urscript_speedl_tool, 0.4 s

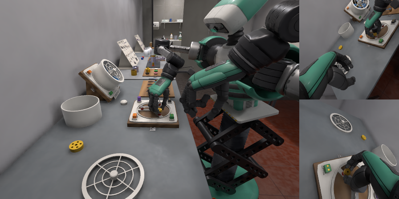R 40 329 586, 1 100 0, -77 1 -63, 19, tips 15 30 123, 23 64 125, 6 64 124, -10 40 61, -21 40 56. L 124 188 315, 0 100 1, 87 0 -49, 24, tips 15 -27 124, 24 -67 125, 6 -66 125, -10 -41 66, -21 -39 60. Camera 1237, -1 43 90, 100 1 0

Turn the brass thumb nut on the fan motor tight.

speedl(in_tool([0.001, 0.001, 0.000, 0.00, 0.01, -1.74]), a=5) # right
rq_move(254) # right
set_thumb([0.005, 0.040, -0.012]) # right
set_index([-0.002, -0.018, -0.005]) # right
set_middle([0.000, -0.019, -0.006]) # right
set_ring([0.000, 0.000, 0.005]) # right
set_little([0.001, 0.001, 0.002]) # right
speedl(in_tool([0.000, 0.000, 0.000, 0.00, 0.00, 0.00]), a=5) # left
rq_move(190) # left
set_thumb([0.000, 0.000, 0.000]) # left
set_index([0.000, 0.000, 0.000]) # left
set_middle([0.000, 0.000, 0.000]) # left
set_ring([0.000, 0.000, 0.000]) # left
set_little([0.000, 0.000, 0.000]) # left
